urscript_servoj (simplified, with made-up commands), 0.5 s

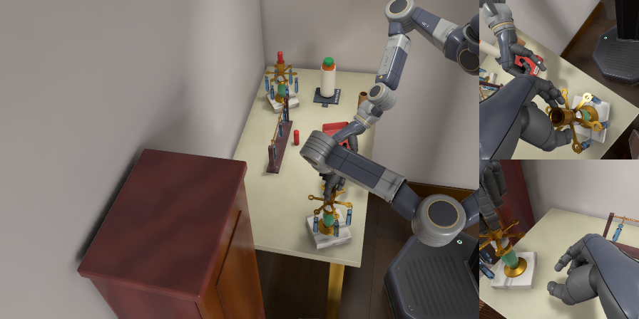R joints 59 85 -119 115 19 -30 122, 473 -102 142, 10 62 -78, 99 -15 0, 9, tips 15 30 125, 15 64 125, 6 44 74, -10 40 66, -21 39 60. L joints 13 84 -76 54 101 -96 -85, 536 46 206, 13 16 -98, 59 78 21, 40, tips 14 -19 125, 23 -74 125, 6 -74 125, -10 -40 66, -21 -39 59. Torso joints 585. Base. Camera 724 829 1215, 5 -68 -73, -99 5 -11
right: servoj([1.0296, 1.4814, -2.0744, 2.0107, 0.3308, -0.5239, 2.1222])
right: rq_move(232)
right: set_thumb([0.015, 0.030, 0.125])
right: set_index([0.015, 0.064, 0.125])
right: set_middle([0.006, 0.044, 0.074])
right: set_ring([-0.010, 0.040, 0.066])
right: set_little([-0.021, 0.039, 0.060])
left: servoj([0.2230, 1.4642, -1.3189, 0.9364, 1.7679, -1.6734, -1.4849])
left: rq_move(149)
left: set_thumb([0.014, -0.019, 0.125])
left: set_index([0.023, -0.074, 0.125])
left: set_middle([0.006, -0.074, 0.125])
left: set_ring([-0.010, -0.040, 0.066])
left: set_little([-0.021, -0.039, 0.059])
set_torso([0.585])
set_base([0.000, 0.000, 0.0000])

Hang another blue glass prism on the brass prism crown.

right: servoj([1.0442, 1.4308, -2.0557, 2.0134, 0.3038, -0.6010, 2.1504])
right: set_thumb([0.015, 0.030, 0.124])
right: set_middle([0.006, 0.044, 0.075])
left: servoj([0.2456, 1.4994, -1.3161, 0.9718, 1.8004, -1.6946, -1.4574])
left: rq_move(148)
left: set_thumb([0.015, -0.019, 0.125])
left: set_ring([-0.010, -0.041, 0.066])
left: set_little([-0.022, -0.039, 0.059])
set_torso([0.587])
set_base([0.000, 0.000, 0.0001])
